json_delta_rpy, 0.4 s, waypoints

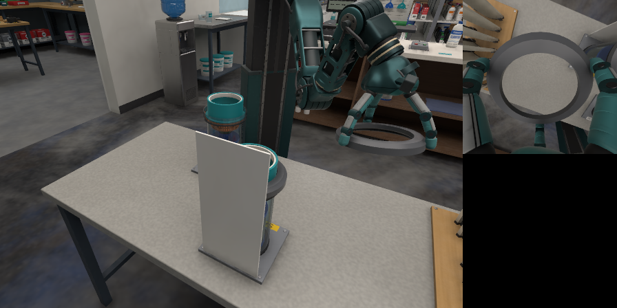R 562 -26 345, 20 -2 -98, -80 -58 -15, 148, tips 0 -91 148, 79 45 148, -78 45 148. Base. Camera 976 -462 620, -81 22 -54, 25 97 1

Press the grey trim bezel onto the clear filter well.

{"arm": {"position": {"x": -2.1, "y": -1.4, "z": 1.9}, "rotation": {"roll": 0.1, "pitch": -0.2, "yaw": -0.5}, "thumb": {"thumb_x": 0.0, "thumb_y": 30.9, "thumb_z": 7.0}, "index": {"index_x": -45.9, "index_y": -26.4, "index_z": 7.5}, "middle": {"middle_x": 45.4, "middle_y": -26.1, "middle_z": 7.4}}, "base": {"forward": -60.2, "left": 4.0, "turn_left": -7.0}}
